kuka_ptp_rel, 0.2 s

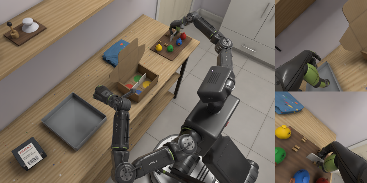R joints 97 67 -88 56 96 -62 -15, 565 -564 857, 1 0 -100, 100 3 1, 6, tips 15 35 124, 24 55 126, 6 56 126, -10 40 66, -22 39 60. L joints 109 67 -84 117 63 -65 51, 528 253 999, 41 -4 -91, -90 11 -42, 49, tips 15 -3 124, 15 -90 125, 6 -43 74, -10 -40 66, -22 -39 60. Torso joints 232. Base. Camera -9 693 2015, 33 -47 -82, -80 -61 3

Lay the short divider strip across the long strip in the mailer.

R: GRIP(0.1)
R: SET_thumb({thumb_x 0.0, thumb_y 2.0, thumb_z 0.0})
R: SET_index({index_x 0.0, index_y -1.4, index_z 0.0})
R: SET_middle({middle_x 0.0, middle_y -2.8, middle_z 0.0})
